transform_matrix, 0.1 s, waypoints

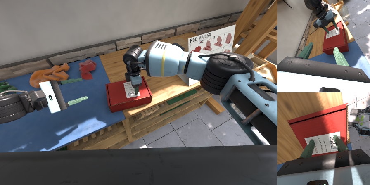R 554 11 91, 3 1 -100, -97 -25 -3, 64. L 452 234 210, 59 -73 -35, -64 -16 -76, 69. Base. Head -1 53. Camera 171 -2 558, 60 -2 -80, -3 -100 0
right matrix: 0.249 -0.968 0.029 0.554 -0.969 -0.248 0.009 0.011 -0.002 -0.031 -1.000 0.091; gripper: 0.064
left matrix: -0.493 -0.636 0.594 0.452 -0.668 -0.161 -0.726 0.234 0.557 -0.755 -0.346 0.210; gripper: 0.069
base: 0.000 0.000 0.000
head: -0.026 0.934

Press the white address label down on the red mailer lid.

right matrix: 0.249 -0.968 -0.024 0.555 -0.969 -0.248 -0.007 0.012 0.001 0.025 -1.000 0.085
left matrix: -0.494 -0.637 0.592 0.453 -0.665 -0.162 -0.729 0.234 0.560 -0.754 -0.343 0.210
head: -0.023 0.933
